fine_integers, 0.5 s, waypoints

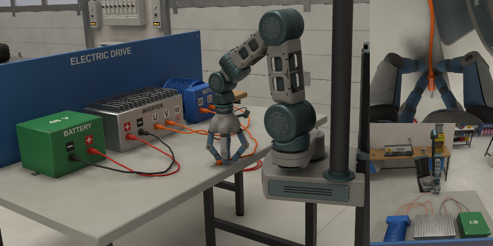R 304 48 868, 0 0 -100, -16 99 0, 27, tips 0 -27 154, 28 0 151, 0 20 157, -20 0 157. Base. Camera -110 1549 1431, 33 -90 -27, -94 -33 -6
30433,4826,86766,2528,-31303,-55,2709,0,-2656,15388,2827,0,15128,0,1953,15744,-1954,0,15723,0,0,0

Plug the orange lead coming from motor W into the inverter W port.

38450,-3351,96054,-1724,-33960,332,1252,0,-2646,15390,2856,0,15123,0,-3042,11366,2966,0,11442,-4,0,2
